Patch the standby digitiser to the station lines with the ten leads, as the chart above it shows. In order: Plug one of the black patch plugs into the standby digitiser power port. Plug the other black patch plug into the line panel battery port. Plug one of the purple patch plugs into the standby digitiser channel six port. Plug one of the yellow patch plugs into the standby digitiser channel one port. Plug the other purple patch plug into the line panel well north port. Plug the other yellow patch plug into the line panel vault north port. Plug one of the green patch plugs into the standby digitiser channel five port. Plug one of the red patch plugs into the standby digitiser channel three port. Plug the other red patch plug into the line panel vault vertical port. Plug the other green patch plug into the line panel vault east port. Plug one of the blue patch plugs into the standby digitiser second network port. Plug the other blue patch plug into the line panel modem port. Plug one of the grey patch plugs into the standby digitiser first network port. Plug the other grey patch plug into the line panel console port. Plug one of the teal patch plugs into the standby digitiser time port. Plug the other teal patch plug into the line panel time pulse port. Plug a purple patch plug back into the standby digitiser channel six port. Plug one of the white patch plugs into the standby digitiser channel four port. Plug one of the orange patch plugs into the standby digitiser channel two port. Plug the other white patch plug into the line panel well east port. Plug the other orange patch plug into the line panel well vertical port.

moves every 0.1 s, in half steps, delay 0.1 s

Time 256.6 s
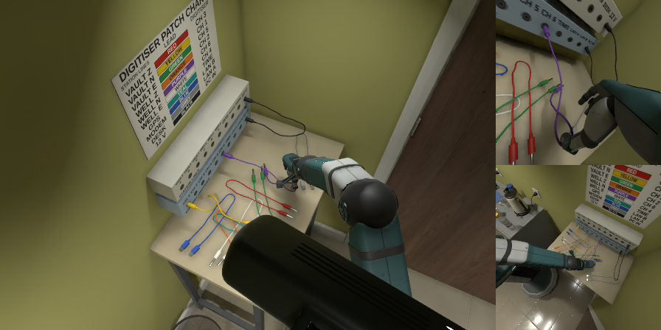C555 R527763413500600500479501598045t515506621i515588622m507544574e549649324

hold
R500506500484500498500
R500512500467500493500t499500500
R499516502445500490500
R499514504429500486500
R498492506433500487500
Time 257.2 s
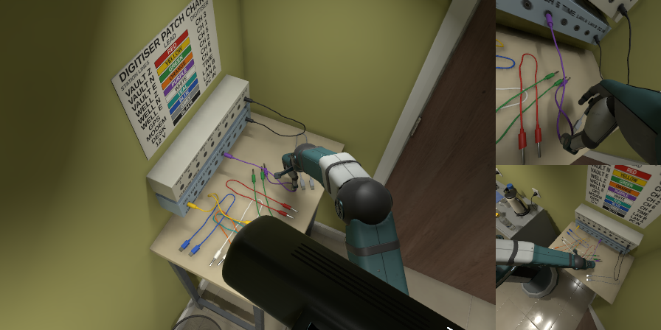C555 R527766413507595469481532593045t515505621i515588622m507544574e547661332

R498470508443500489500
R498458506459500491500
R499460504476500496500
R499470504488500497500
R499486502
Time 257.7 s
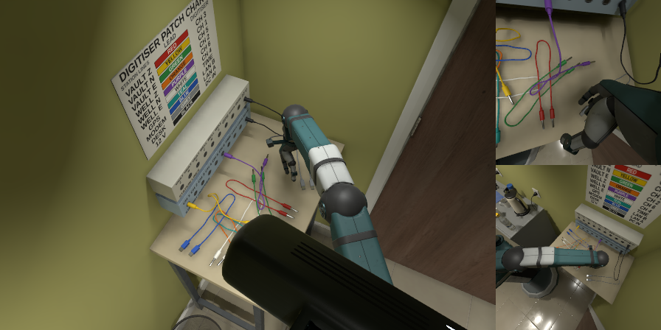C555 R527757413513575436485566574045t514505621i515588622m507544574e545680341

R500498500498500499500
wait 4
R502500501
hold
hold
hold
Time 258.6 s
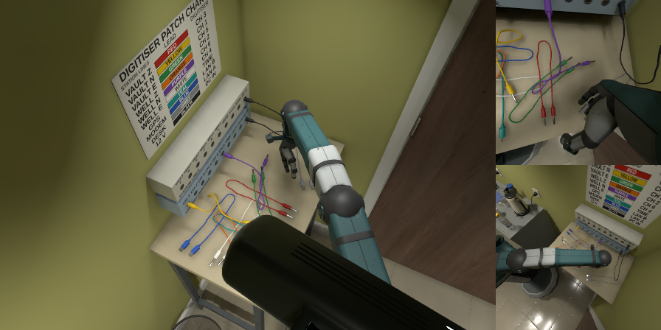C555 R527756413514574434485568572045t514505621i515588622m507544574e545684342

R492504514512484503500t501506495i501490487
R481508532527464507500t502512486i501488485
R470510550544444507500t502512486i501490488
R463512565557428504500t501509490i501491496
R456516573565422498500t501508496i501494499
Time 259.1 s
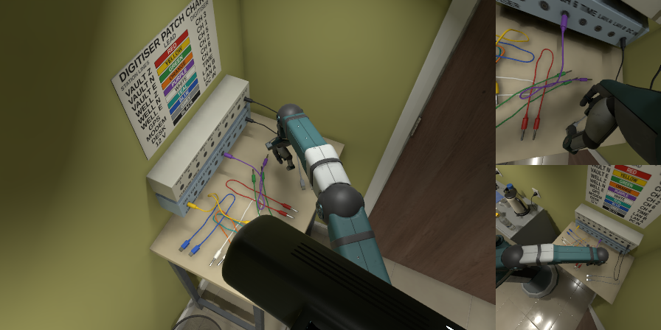C555 R522758423527587460458548577027t516517608i516575608m507544574e544679340

R454520575570424491500t500505499i500495500
R457530571574428486500i500495500
R458540566577436481500
R466560553575452482500
R473576539568468487500t501503500i500499500
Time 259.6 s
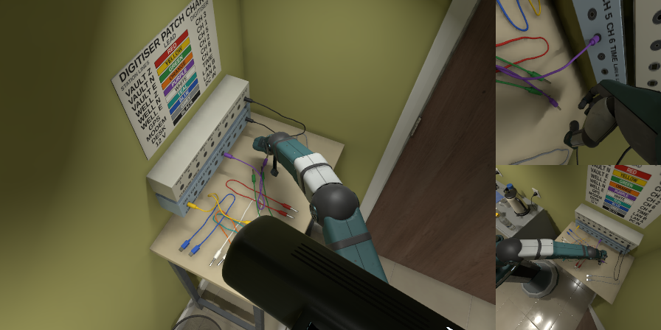C555 R511767445539582543416512552017t516523606i517567608m507544574e539674337

R484568521549482494500
R494554507531494500500t501503500
R498530499516498502500t500500499i501498499
Rt500502499i501496498m500500498
Rt499500500i500499500m499500500
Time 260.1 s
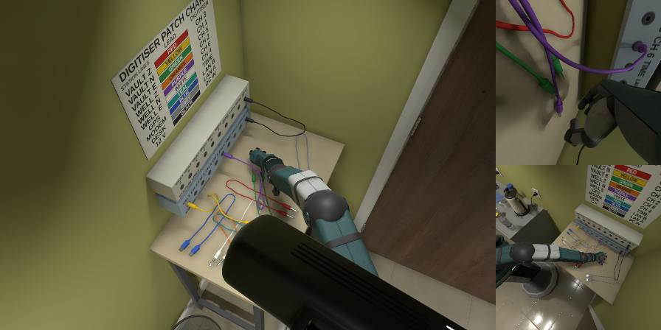C555 R508780450535562571410499544013t517526606i518566608m507544574e537685340

Rt500501501i499501501
Rm500500501
hold
Ri500501500
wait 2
R498518499491504504500
R496534499482508508500
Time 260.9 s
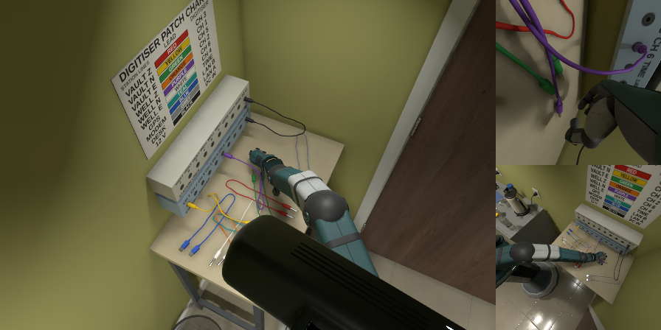C555 R508780450535562570411499545012t517528607i517566608m506544574e537686340

R498534499486506507500
R500526500
R501524498
R500520500
R500514500
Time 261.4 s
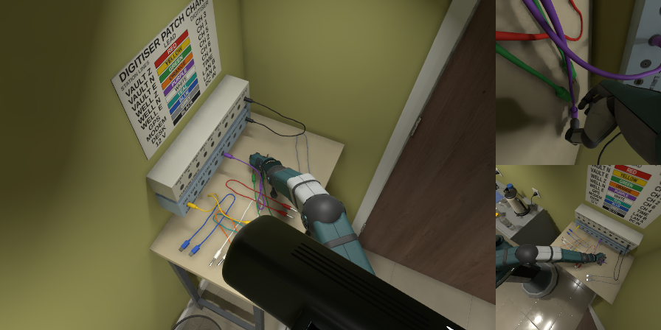C555 R508789450535569563412500548012t517528607i517566608m506544574e537692341

hold
hold
Rt500505500i500495500
hold
Ri500495500
Ri501494500
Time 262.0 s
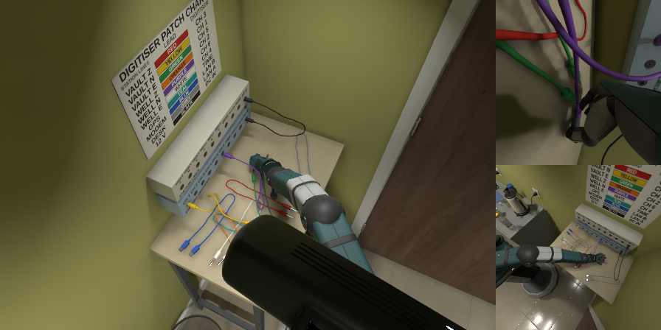C555 R508790450535569564412500548007t517531607i518562608m506544574e537693341

Ri501495500
Rt500502500i501494500
Rt500501498i500498498m500500499
Rt501504497i501495496m500500497
Rt501507495i501493494
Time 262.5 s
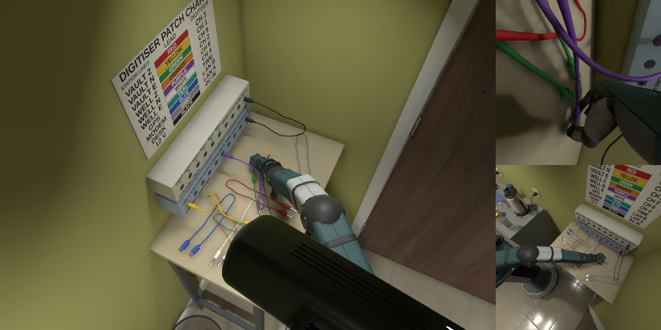C555 R508790450535569564412500548004t517532607i518558609m506544574e537693341

Ri501493496m500500497
Rt501508497i502491496m500500497
Rm500500497
Rt500507497m500500497
Ri501491495m500500497
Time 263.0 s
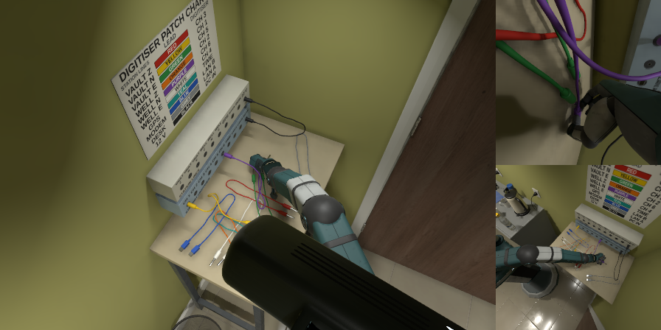C555 R508790450535569564412500548002t518534606i519558608m507544569e537693341

hold
Rt501509496i502489494m500500497
Rt501515492i503485490m500500497
Ri503484489
Rt501517491i502482488m500501498
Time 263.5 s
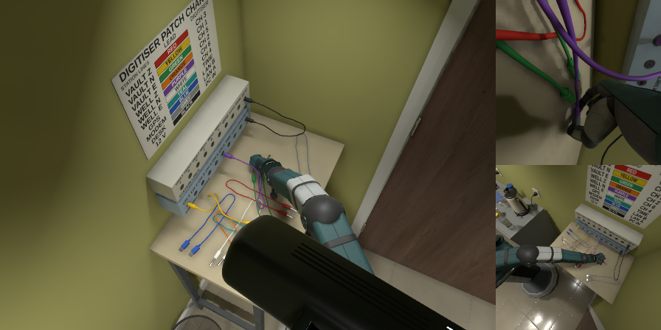C555 R508790450535569564412500548002t518534606i520558609m507544564e537693341

Rt502516491
hold
R500500500
R500496500
R502476499494502500500
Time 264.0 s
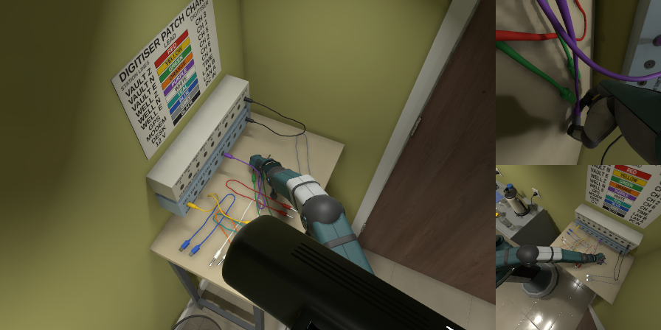C555 R508790450535569564412500548003t518534606i519558609m507545563e537693341

R505446497490502499500
R509412490487500495500
R511386480485494488500
R513378464491480471500
R515386448501462457500
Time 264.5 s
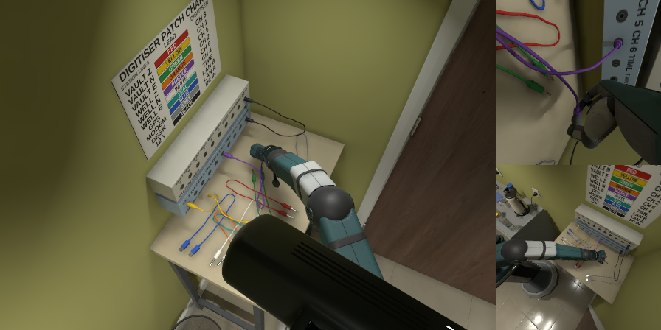C555 R510769446538572558411511545003t518534606i519558609m507545563e538677338

R517402436512448445500
R518414432519438437500
R514428431523436434500
R509438432525434434500
R499446434528434433500
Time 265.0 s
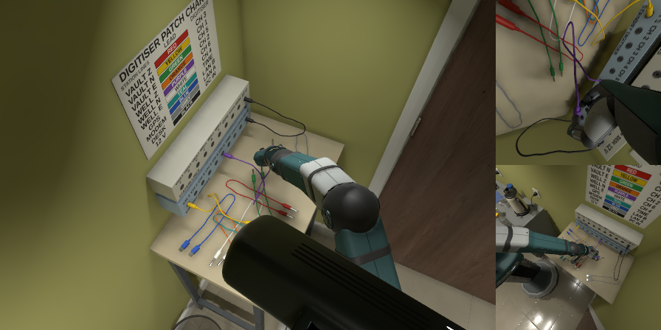C555 R513743430531539587418557503003t518534606i519558609m507545563e541650322

R486450441527434435500
R461458453527434435500
R435468465524434438500
R413482484520440447500
R399490501514450460500
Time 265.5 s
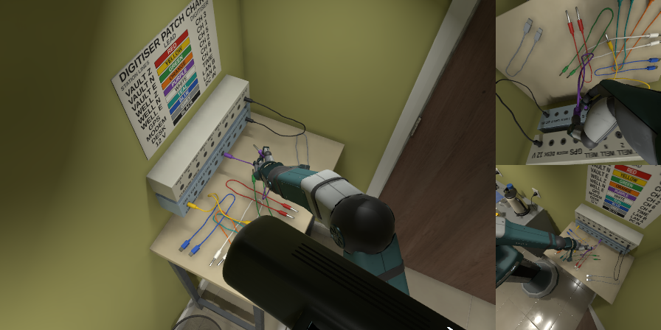C555 R500731417483509598470594486003t518534606i519558609m507545563e541638309

R401500516510464476500
R413506523505478487500
R436506523503486495500
R459504516
R480502507500498500500
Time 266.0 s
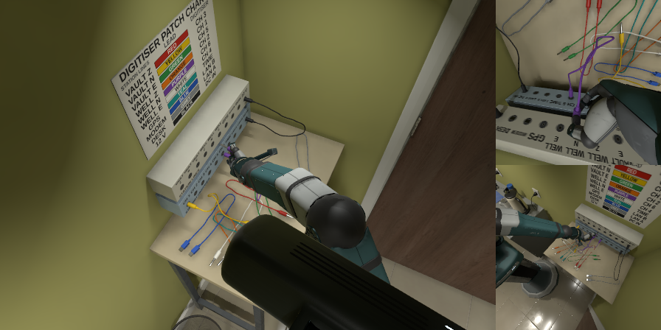C555 R477731421460507592490599488002t518534606i519557609m507545563e532645313

hold
R499500498
hold
hold
Rt502516492i503482487
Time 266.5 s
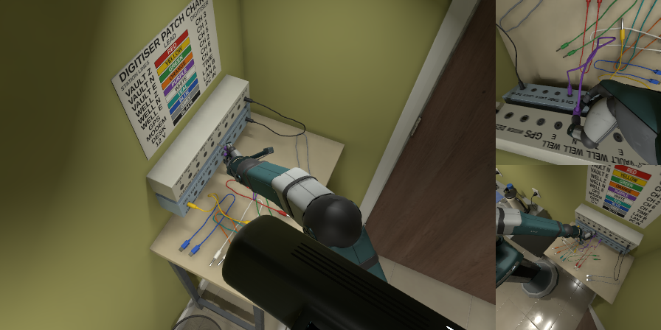C555 R475731422460507591490599488002t518534606i519557609m507545563e531646314

hold
hold
hold
hold
hold
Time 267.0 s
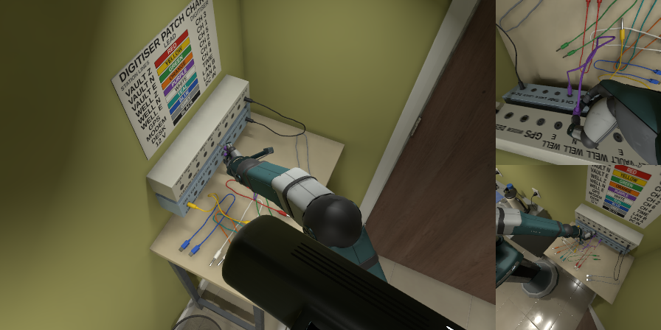C555 R475731422460507591490599488003t518534607i519557609m507545563e531646314

hold
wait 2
R491502502497498497500
R483502502493496494500
R483502504
R489500503497498497500
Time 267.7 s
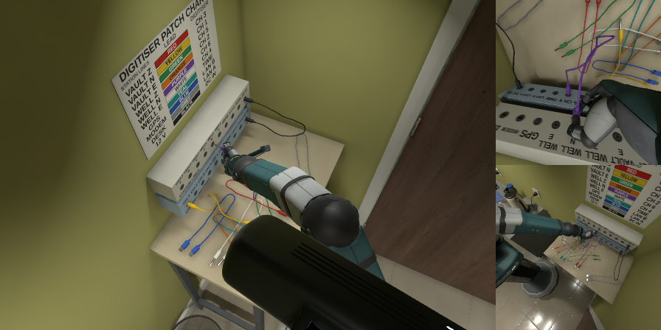C555 R473732422459511590493599485003t518534607i519557609m507545563e530647315

R491498504
R493498504
R495500503
hold
hold
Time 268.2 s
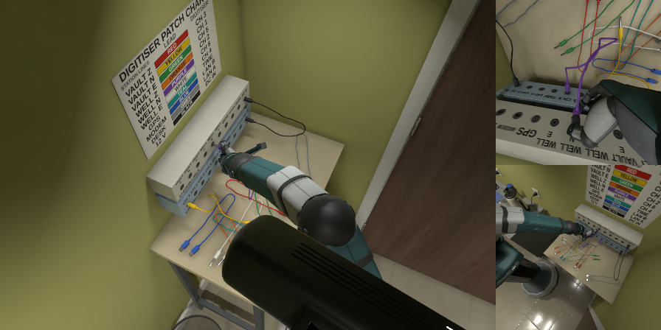C555 R471732423458512590494598484003t518534607i519557609m507545563e529648316

hold
R500500500
hold
R490500506500500500500
R482500512499500502500
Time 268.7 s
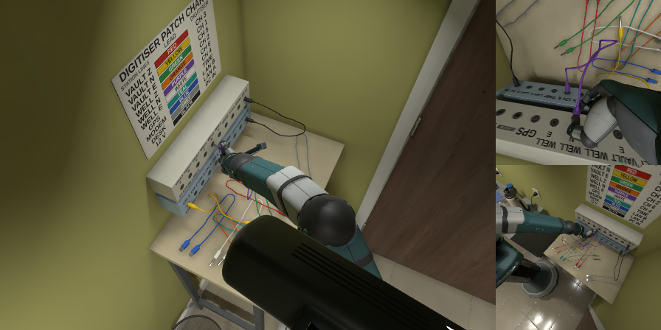C555 R471732423458512590494598484003t519534607i519557609m507545563e529648316

R478500513
R476498514498500501500
R475498516
R471498515
R478498515500498500500
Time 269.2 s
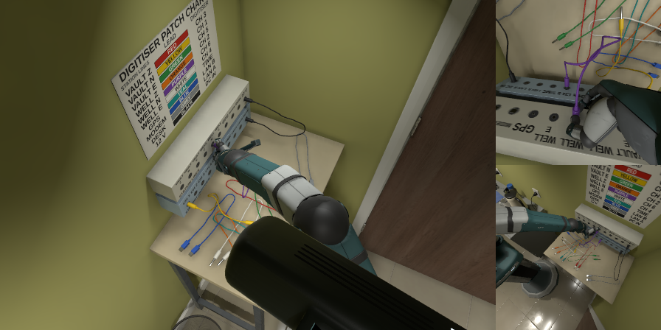C555 R466732426458513590493598482003t520533607i519557608m507545563e527652318

R487498509
Rt500518490i503484490
hold
hold
hold
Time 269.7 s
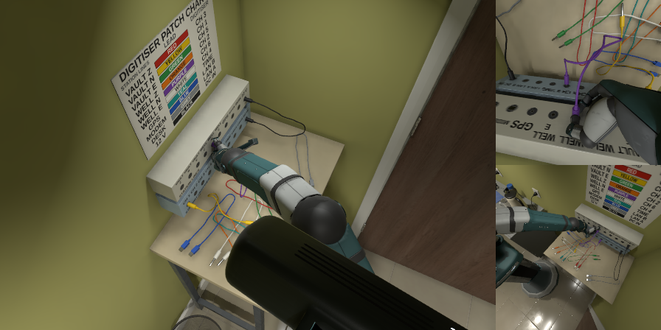C555 R465732426458513590493598482003t520533607i518557608m507545563e526653318

R495498503t500512494i503489494
R501500498t500503499i501497499
Rt500498500i499501500
R506500500500502500500t500496501i495504499
R508498492t499493500i497508500m500500501
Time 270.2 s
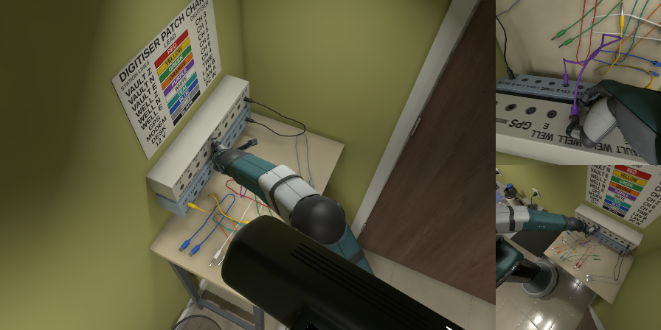C555 R464732426458513590493598482005t520531607i519558608m507545563e526652318

R511496482500500500500t498493500i498508500m500499505
R521494468t498498499m500500506
R530492456t499501500m500500506
R535492453m500500506
R532494457m500499505
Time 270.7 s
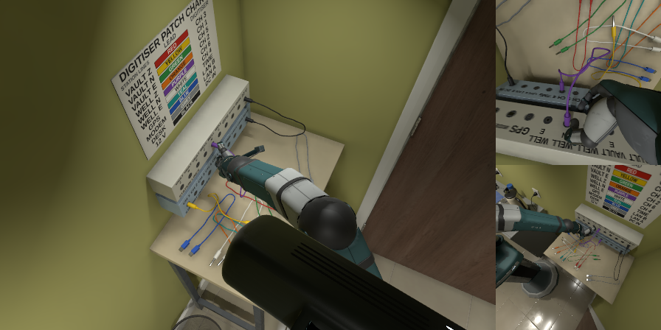C555 R471731417458513590493598482013t518527607i517566608m507545570e530644312

R520498472
hold
hold
hold
R521494489499504502500
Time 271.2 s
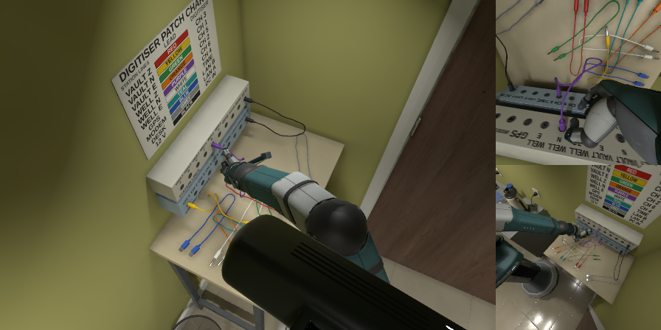C555 R473730413458513590493598482012t518528607i517566608m507544574e532642310

R546490475497510505500
R564490461488524515500
R570496454479538526500
R558508459472552538500
R542518467465562547500
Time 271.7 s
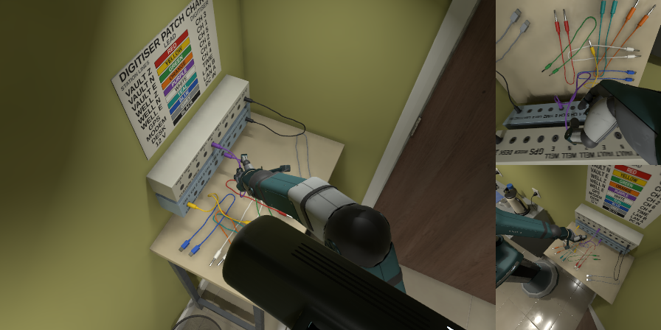C555 R488729404476519595473593475012t518528607i517566608m507544574e537635303

R525524474462568550500
R518526478462568550500
R513528481462570550500
R509528482463572548500
R507528481465572549500
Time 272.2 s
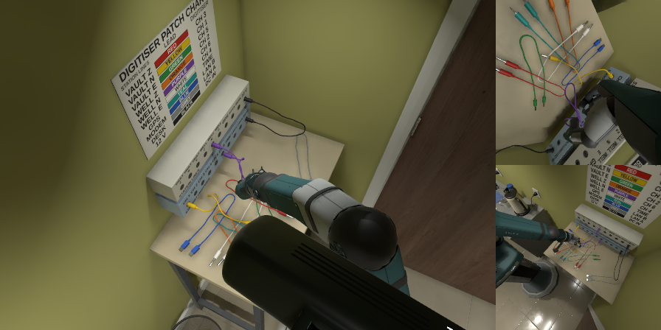C555 R496738397521552583420558484012t518528607i517566608m507544574e539634302

R507530481465574547500
R506532483465576547500
R506532483468576545500
R505532483468578545500
R505534481468578545500
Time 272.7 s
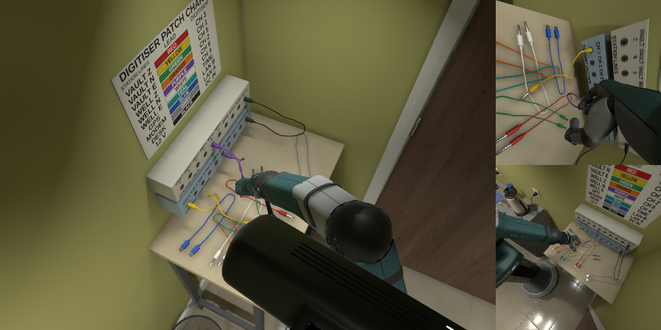C555 R499747391534586538409520536012t518528607i517566608m507544574e539636305

R505534483470578544500
R505536483472580544500
R507540481472582542500
R507544481474580543500
R505550481476580543500
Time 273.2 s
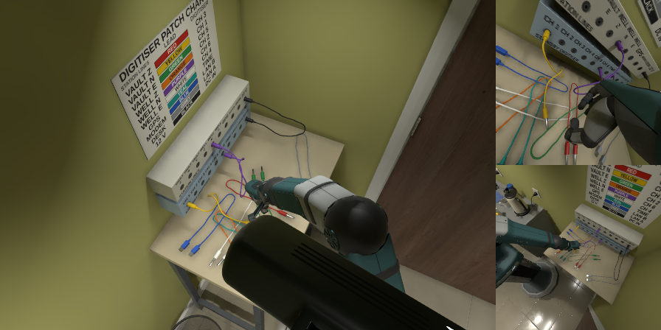C555 R499758384506600494454508588012t518528607i517566608m507544574e539639309

R505558481479578542500
R505570483484566537500
R505578487494550531500
R504568493501528521500
R503550497506510510500
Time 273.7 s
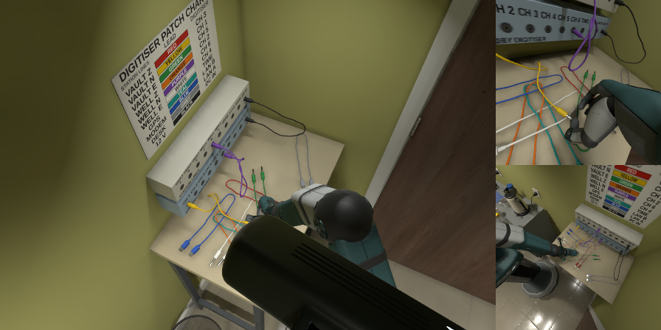C555 R498777379465593488508515598012t518528607i517566608m507544574e536646317

R502526499
hold
hold
R500500500
R498502501
R483510510507498504500
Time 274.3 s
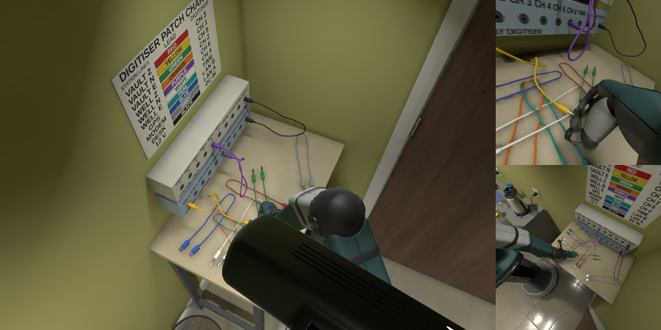C555 R499781379463592491510513599012t518528607i517566608m507544574e535651321

R468518519514496508500
R461522521518496509500
R464524520516496508500
R479524511511496505500
R493522504
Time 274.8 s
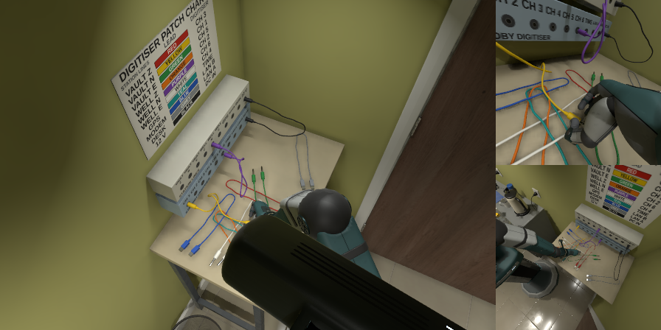C555 R491786384457590501506502600012t518528607i517566608m507544574e530658324

R500524500
R500522500
R500514500
Rt499500500
Rm500500501
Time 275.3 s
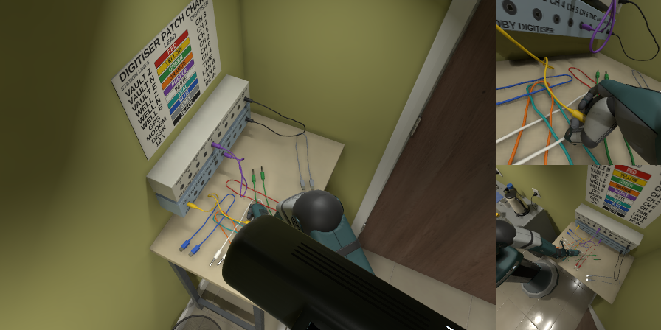C555 R489791385457590502505500600012t518527607i517566608m507544574e528663327

Rt499500500
hold
Rm499500501
Rt500505500i501495500
hold
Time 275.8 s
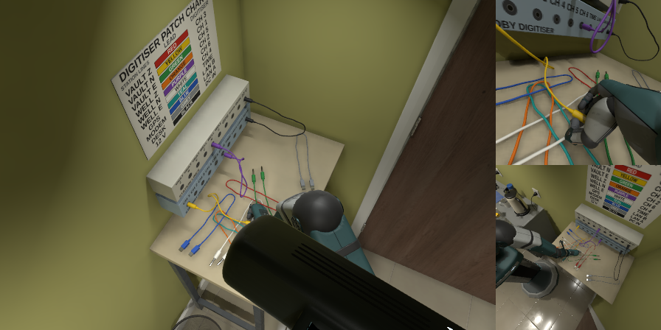C555 R489791385457590502505500600012t518528607i517566608m506544574e528663327

Ri501495500
Ri500494500
Ri500495500
Rt499498500i500494500
Rt499498499i501494499
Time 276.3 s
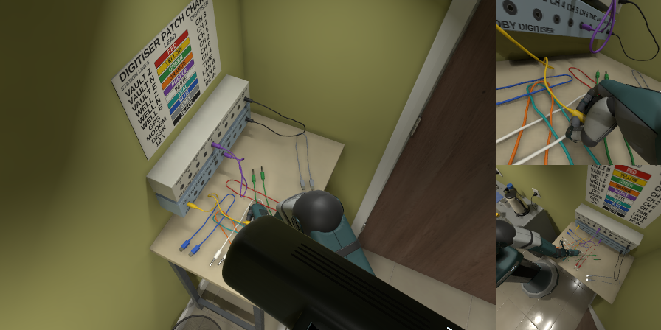C555 R489791385457590502505500600005t518531607i518559609m506543574e528663327

Rt500502498i501497498m501500499
Rt500506498i501497497m501500497
Rt500508498i501496497
Rm500500497
Rt500506498i501494497m500500497
